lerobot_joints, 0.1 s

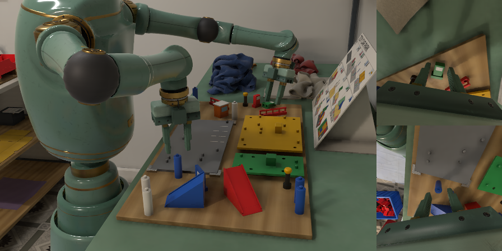R joints 102 61 -104 139 -129 97 -65, 344 -229 900, 0 0 -100, 91 41 1, 40. L joints 84 30 -78 39 127 -111 -92, 601 320 836, -20 -19 -96, 70 -72 0, 42. Torso joints 279. Base. Camera 523 -1142 1338, -15 91 -38, 99 15 -4
{"right_j1.pos": 101.6, "right_j2.pos": 61.4, "right_j3.pos": -104.2, "right_j4.pos": 139.1, "right_j5.pos": -128.8, "right_j6.pos": 96.9, "right_j7.pos": -65.2, "right_grip.pos": 36, "left_j1.pos": 83.5, "left_j2.pos": 30.0, "left_j3.pos": -77.8, "left_j4.pos": 38.9, "left_j5.pos": 127.0, "left_j6.pos": -111.3, "left_j7.pos": -92.4, "left_grip.pos": 39, "t1.pos": 279.2, "forward.pos": 0.0, "left.pos": 0.0, "turn_left.pos": 0.0}

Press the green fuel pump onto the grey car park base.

{"right_j1.pos": 101.6, "right_j2.pos": 61.4, "right_j3.pos": -104.2, "right_j4.pos": 139.0, "right_j5.pos": -128.8, "right_j6.pos": 96.9, "right_j7.pos": -65.2, "right_grip.pos": 36, "left_j1.pos": 82.8, "left_j2.pos": 29.8, "left_j3.pos": -77.6, "left_j4.pos": 38.8, "left_j5.pos": 126.1, "left_j6.pos": -110.1, "left_j7.pos": -92.9, "left_grip.pos": 39, "t1.pos": 279.2, "forward.pos": 0.0, "left.pos": 0.0, "turn_left.pos": 0.0}
